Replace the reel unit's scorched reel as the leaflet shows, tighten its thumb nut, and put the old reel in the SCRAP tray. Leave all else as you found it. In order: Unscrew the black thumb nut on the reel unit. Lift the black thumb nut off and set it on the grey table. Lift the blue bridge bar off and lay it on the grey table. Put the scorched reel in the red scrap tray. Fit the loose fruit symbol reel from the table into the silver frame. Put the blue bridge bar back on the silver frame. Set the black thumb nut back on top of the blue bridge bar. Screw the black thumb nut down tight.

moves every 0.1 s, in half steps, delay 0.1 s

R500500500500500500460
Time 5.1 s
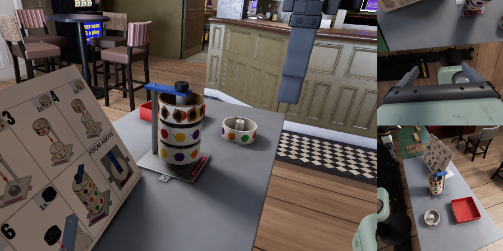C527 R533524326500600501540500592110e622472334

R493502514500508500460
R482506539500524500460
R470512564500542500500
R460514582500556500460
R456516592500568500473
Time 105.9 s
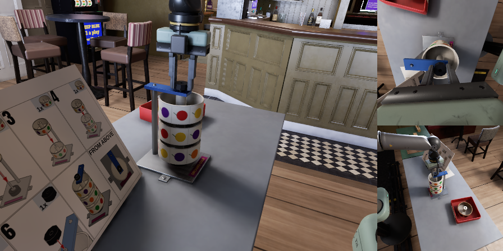C527 R499550396500600500596500472031e576485350

R500500500500524500500
R500500500500494500500
hold
hold
hold
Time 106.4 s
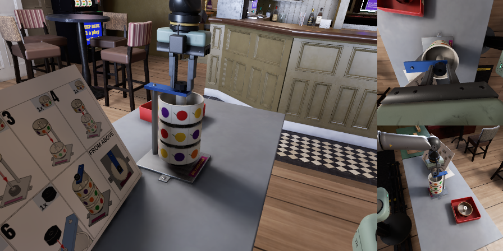C527 R499550396500600500594500465031e575485350

hold
hold
R500500500500498500534
hold
hold
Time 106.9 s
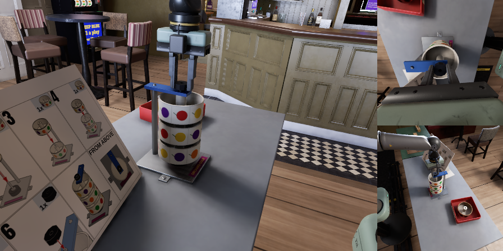C527 R499550396500600500594500466039e576485350

hold
R500492500500500500515
R500468500
R504446498
R513432494
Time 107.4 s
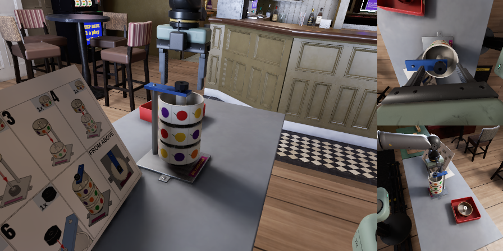C527 R499547396500600500594500467080e576485350

R526428486
R547430477
R556442473
R548462476
R531482481
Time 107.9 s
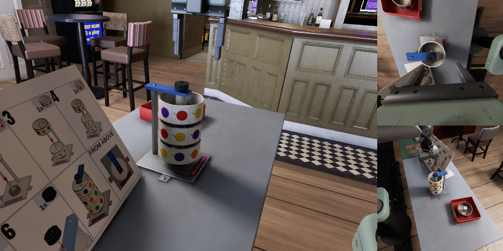C527 R508528392500600500594500467080e585480346

R514492492
hold
hold
hold
hold
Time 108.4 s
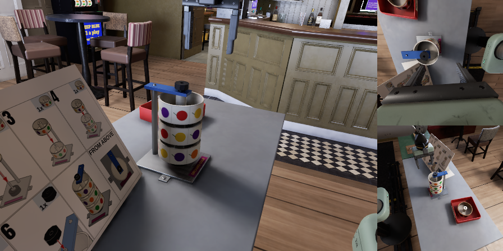C527 R512526389500600500594500467080e590478344

hold
hold
hold
hold
hold
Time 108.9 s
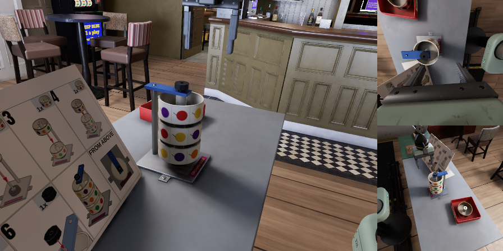C527 R512526389500600500594500467080e589478345

hold
hold
hold
hold
hold
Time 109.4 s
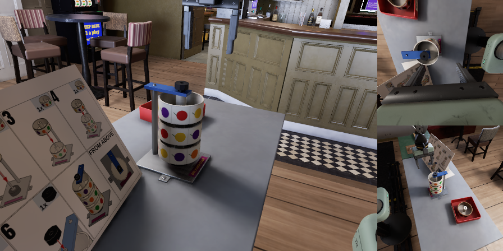C527 R512526389500600500594500467080e589478345

done
